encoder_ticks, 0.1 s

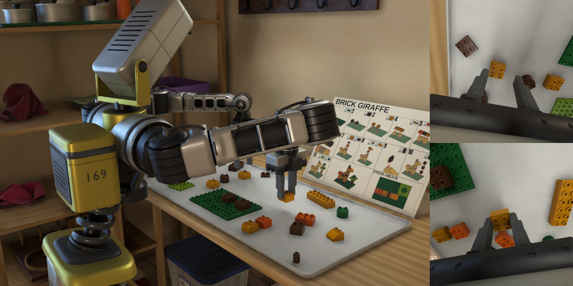R joints 103 30 -108 97 -80 77 -27, 455 -108 63, 1 0 -100, 100 3 1, 30. L joints 89 35 -89 81 -91 90 -41, 520 184 63, -1 0 -100, -100 -6 1, 45. Torso joints 324. Base. Camera -346 -1005 549, 52 81 -27, 84 -54 -3
3220,2384,818,3148,1134,2927,1739,30,3057,2446,1035,2966,1015,3073,1582,45,324,0,0,2048

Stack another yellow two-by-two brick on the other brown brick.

3243,2347,816,3216,1147,2912,1830,0,3046,2444,1030,2949,1004,3061,1563,45,324,0,0,2048
